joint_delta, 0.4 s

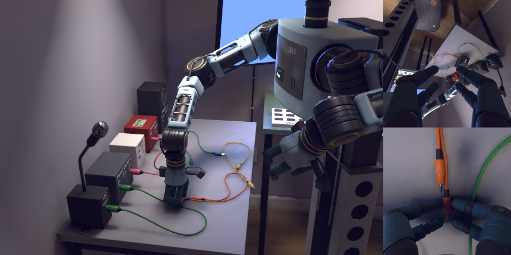R joints 65 15 -102 77 69 -67 0, 440 -30 -8, 0 0 -100, 36 93 0, 12, tips 18 -14 108, 19 14 108, -19 15 109, -19 -14 108. L joints 66 132 -76 137 -39 69 2, 247 314 294, 11 -66 -74, 99 17 0, 31, tips 19 24 131, 19 -23 131, -19 -23 131, -19 24 131. Torso joints 750. Base. Camera 556 1006 717, -14 -90 -41, -99 17 -2

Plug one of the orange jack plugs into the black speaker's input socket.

R497498498495499503499495t500501500i500499500m500493500r500507500 L500499501499500500501499t500500500i500499500m500499500r500501500 B500500500
